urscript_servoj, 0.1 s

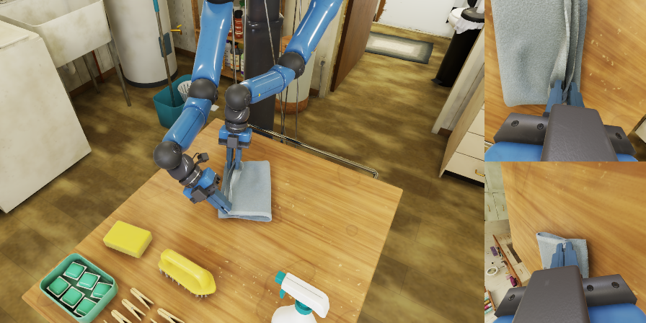R joints 25 44 55 44 -93 -5, 701 -339 39, 35 59 -72, -12 -73 -67, 5. L joints -49 50 55 -6 -89 23, 541 -279 43, 25 -13 -96, -43 -90 1, 15. Torso joints 605. Camera 1285 -427 805, -69 16 -70, 23 97 0
servoj([0.4407, 0.7725, 0.9638, 0.7612, -1.6233, -0.0883]) # right
rq_move(242) # right
servoj([-0.8557, 0.8669, 0.9605, -0.1039, -1.5589, 0.4027]) # left
rq_move(213) # left
set_torso([0.605])

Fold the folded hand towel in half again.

servoj([0.4416, 0.7709, 0.9677, 0.7622, -1.6263, -0.0871]) # right
rq_move(163) # right
servoj([-0.8555, 0.8672, 0.9604, -0.1039, -1.5592, 0.4019]) # left
rq_move(163) # left
